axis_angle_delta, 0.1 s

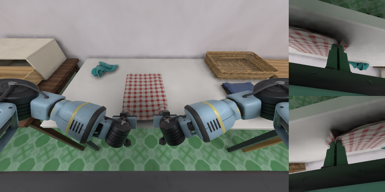R 475 -98 44, 71 -1 -70, 0 100 -1, 2. L 469 92 43, 71 1 -70, 0 100 1, 2. Base. Head 0 50. Camera 192 0 542, 64 0 -77, 0 -100 0

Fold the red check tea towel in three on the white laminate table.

right position: 1.6 0.0 1.5; rotation: 0.00 1.00 -0.04 6.1
left position: 1.6 0.1 1.5; rotation: 0.01 1.00 0.00 6.0; gripper: 0.0
base: 0.0 0.0 0.0
